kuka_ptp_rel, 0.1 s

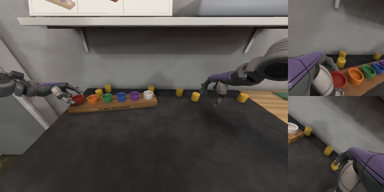R joints 140 73 -89 118 -109 68 -135, 552 -275 96, 8 0 -100, 99 8 8, 65, tips 15 6 124, 24 87 125, 6 86 125, -10 41 66. L joints 113 73 -75 79 129 -52 5, 602 327 55, -5 -72 -70, -100 4 2, 43, tips 15 -18 124, 24 -74 125, 6 -76 125, -10 -43 55. Torso joints 236. Base. Head 0 35. Camera 224 0 334, 82 0 -57, 0 -100 0

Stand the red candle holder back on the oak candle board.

R: GRIP(65.0)
L: PTP_REL {A1 -0.27, A2 -0.01, A3 0.00, A4 0.01, A5 0.09, A6 0.20, A7 -0.20}
L: GRIP(27.5)
